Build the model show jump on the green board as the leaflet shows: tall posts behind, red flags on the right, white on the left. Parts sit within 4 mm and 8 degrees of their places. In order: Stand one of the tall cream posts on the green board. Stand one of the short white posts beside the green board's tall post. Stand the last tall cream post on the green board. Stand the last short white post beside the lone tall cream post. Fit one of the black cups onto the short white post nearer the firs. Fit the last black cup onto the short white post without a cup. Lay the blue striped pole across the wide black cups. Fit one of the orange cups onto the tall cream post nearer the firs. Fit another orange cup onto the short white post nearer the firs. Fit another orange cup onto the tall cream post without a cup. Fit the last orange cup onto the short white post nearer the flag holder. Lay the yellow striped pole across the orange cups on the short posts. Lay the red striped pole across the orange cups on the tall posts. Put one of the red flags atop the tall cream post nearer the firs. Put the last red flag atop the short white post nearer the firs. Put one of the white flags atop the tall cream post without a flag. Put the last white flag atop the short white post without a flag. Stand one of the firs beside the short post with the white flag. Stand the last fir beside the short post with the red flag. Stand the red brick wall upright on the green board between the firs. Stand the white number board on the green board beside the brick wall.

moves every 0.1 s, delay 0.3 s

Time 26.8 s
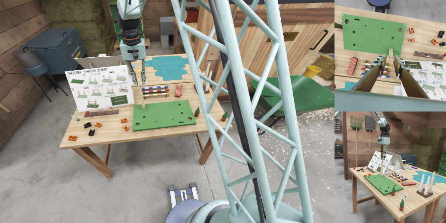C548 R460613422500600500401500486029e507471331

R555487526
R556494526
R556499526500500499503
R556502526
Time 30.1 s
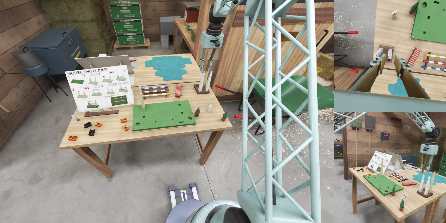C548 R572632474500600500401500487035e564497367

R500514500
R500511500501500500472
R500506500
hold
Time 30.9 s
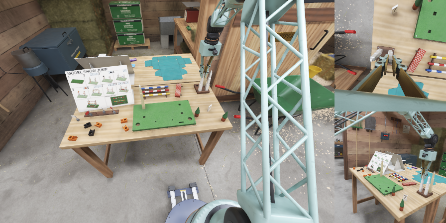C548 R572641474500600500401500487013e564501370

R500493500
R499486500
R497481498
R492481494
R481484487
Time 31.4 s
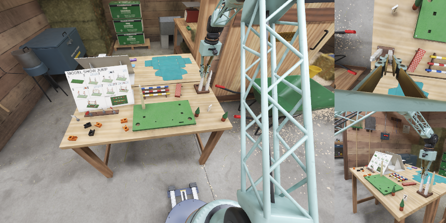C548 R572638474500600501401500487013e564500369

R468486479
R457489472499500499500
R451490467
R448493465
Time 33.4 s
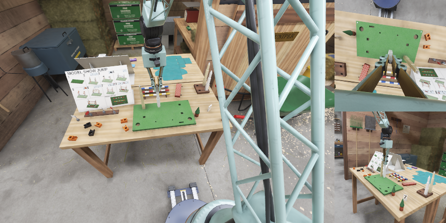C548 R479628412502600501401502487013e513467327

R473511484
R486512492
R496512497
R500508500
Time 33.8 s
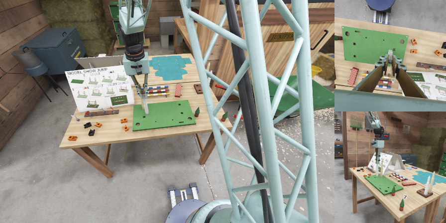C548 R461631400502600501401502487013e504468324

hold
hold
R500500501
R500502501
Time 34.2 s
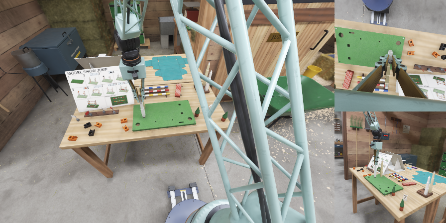C548 R459635398500600500401500487013e503469325

R500503501
R500504500
R500504500
R500505500
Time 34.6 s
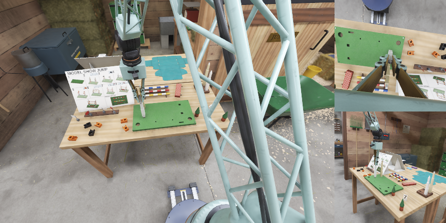C548 R458636399500600500401500487013e502469325

R500507500
R500508500
R500508500
R500507500
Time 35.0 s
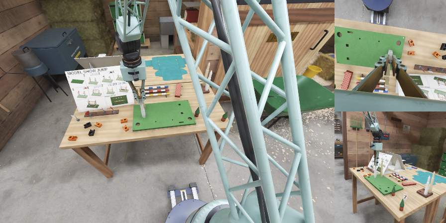C548 R459638398500600500401500487013e502470327

R500505500
hold
hold
R500501500500500500516
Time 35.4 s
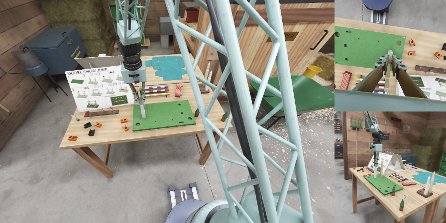C548 R458640399500600500401500487013e501472328

hold
hold
hold
R500500500
hold
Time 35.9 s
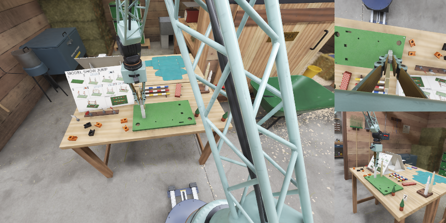C548 R459641398500600500401500487029e501472328

R500496500
R500488500
R500480500
R501475500
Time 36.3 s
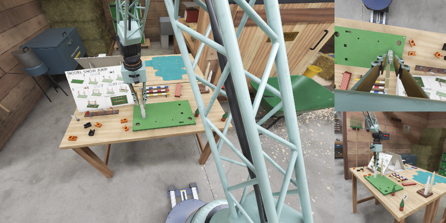C548 R459640398500600500401500487029e501471328

R504468504
R511460508
R521457516
R532460524
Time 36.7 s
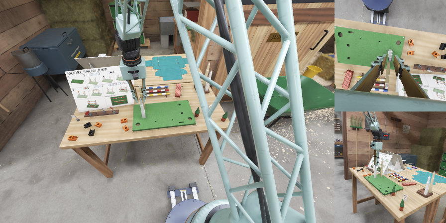C548 R459630399500600500401500487029e504467323

R540468530
R545475534
R547481536
R549486537
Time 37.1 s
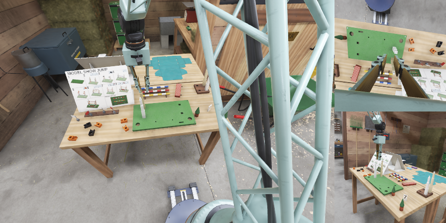C548 R469615406500600500401500486029e514462320

R549490538
R550493538
R550496538501500499503
R551497538
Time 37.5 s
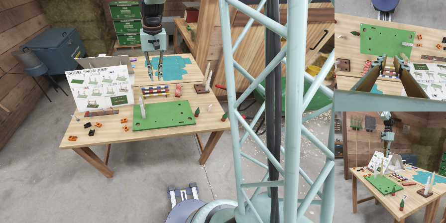C548 R491606423499600499401499487029e525463327

R551499538
R549501538
R550502537
R550503538
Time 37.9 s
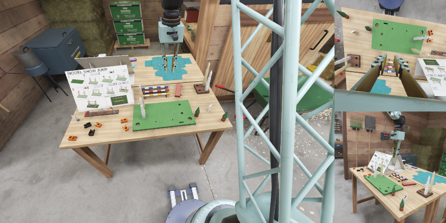C548 R512604439499600499401498486032e535468336

R550504538
R550506538
R550507537501501498503
R550508538
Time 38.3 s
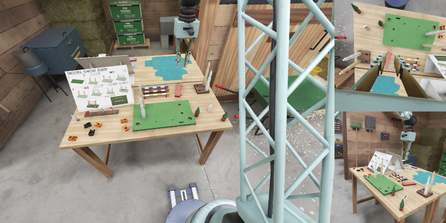C548 R533605455499600499401498486032e544476347

R549509538502500499500
R550510538
R550511537
R549513538
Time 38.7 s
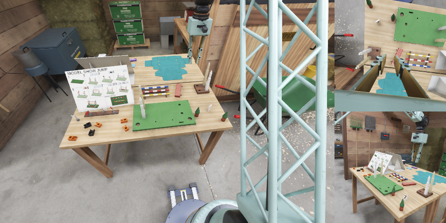C548 R554607470499600498401499487035e554487359

R546515536
R541515532
R532516525
R521514517
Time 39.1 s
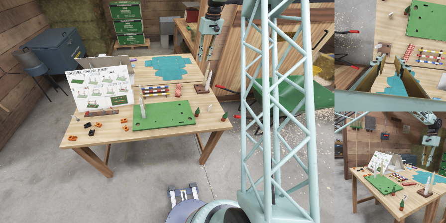C548 R572611484499600498401499487035e565503372

R511510510
R504505504
hold
R500500500
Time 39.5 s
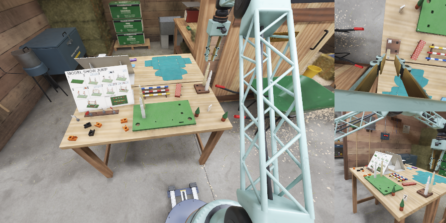C548 R584617493499600499401499487035e571514378

hold
R500504500
R499511500
R499519500
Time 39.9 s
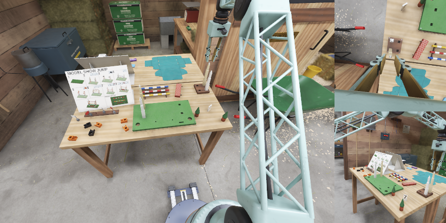C548 R585617494500600500401500487035e571514378

R500525500
R500526500
R500522501
R500517500
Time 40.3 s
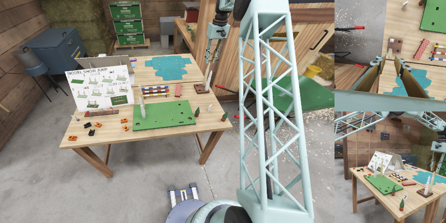C548 R584624494500600500401500487035e571515379

R500513500
R500508500500499500472
hold
hold
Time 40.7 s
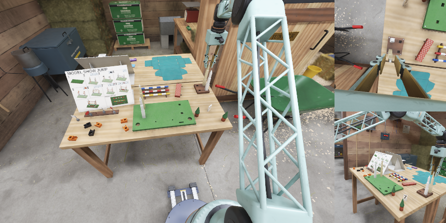C548 R584632494500600500401500487035e571518380

hold
hold
hold
R500496500
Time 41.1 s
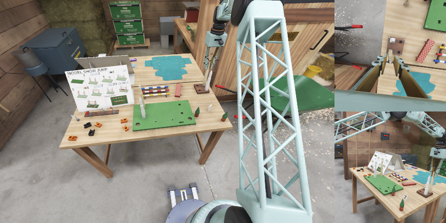C548 R584633494500600500401500486014e571518381

R500489500
R499483498
R496481495
R488482487
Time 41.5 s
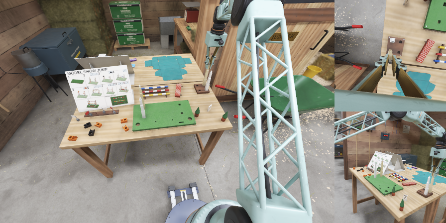C548 R584631494500600500401500486013e571518380

R477484476
R466487464
R459490457
R455492453
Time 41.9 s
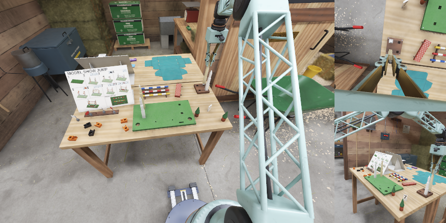C548 R579624488500600500401500486013e568508375

R454494452
R454496451
R455497451
R455499452
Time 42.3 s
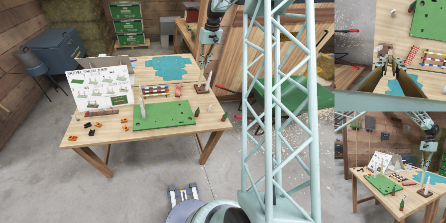C548 R564621472501600502401501486013e558488360

R455501452
R455503453
R457504455
R463506461498500501500
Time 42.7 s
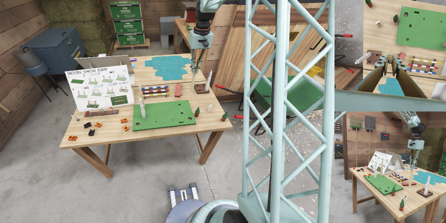C548 R543621449501600502401501486013e548475346

R472509471
R483511482
R493513493
R498511499
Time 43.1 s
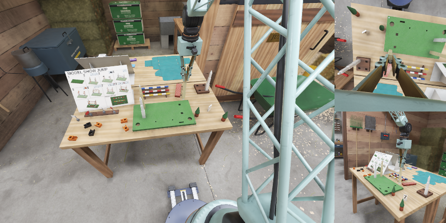C548 R527623432501600502401501486013e540468337

hold
hold
hold
hold
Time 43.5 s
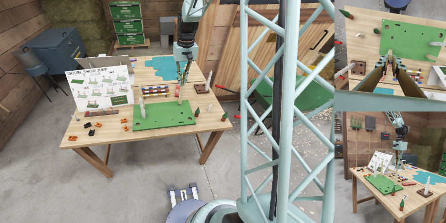C548 R525627430500600500401500486013e539469339

R500501500
R500502500
R500503500
R500504500
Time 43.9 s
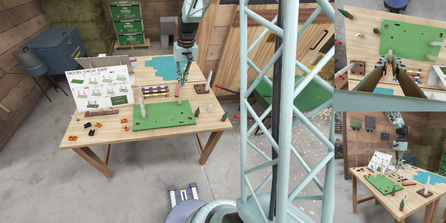C548 R525627430500600500401500486013e539469339

R500505501
R500506501
R500507500
R500508500
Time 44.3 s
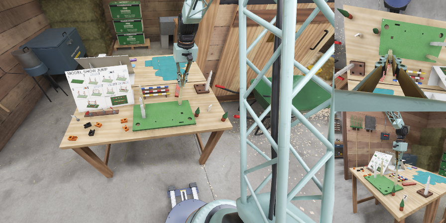C548 R525629430500600500401500486013e539470339

R500508500
R500508500
hold
hold
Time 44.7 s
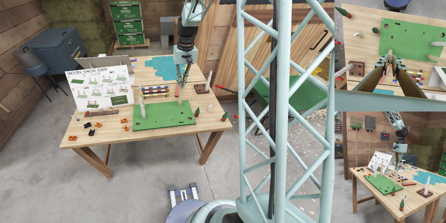C548 R525633430500600500401500486013e539471341

R500503500500500500516
hold
hold
hold
